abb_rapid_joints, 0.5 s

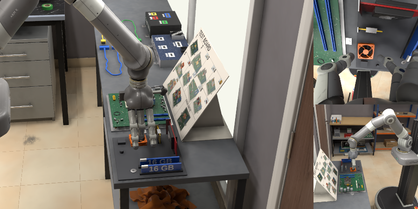R joints -28 41 -39 106 21 53 48, 593 -20 67, 0 0 -100, -2 -100 0, 65, tips 0 -45 176, 30 125 157, 0 43 178, -30 125 157. Torso joints 737. Camera 271 -1519 1106, 21 83 -52, 97 -23 3
MoveAbsJ [-28.0,40.8,-38.7,105.9,21.0,53.3,48.0], vmax, fine, tool0;
g_MoveTo 65.2;
Set_thumb [0.0,-45.2,176.0];
Set_index [30.3,124.8,156.8];
Set_middle [0.0,43.4,177.8];
Set_ring [-30.3,124.5,156.7];
Set_torso [736.6];

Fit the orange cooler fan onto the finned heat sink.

MoveAbsJ [-26.1,44.5,-36.1,105.8,24.8,49.0,47.0], vmax, fine, tool0;
g_MoveTo 65.9;
Set_thumb [0.0,-45.9,176.0];
Set_index [30.3,124.6,157.0];
Set_middle [0.0,42.8,177.9];
Set_ring [-30.3,124.4,156.9];
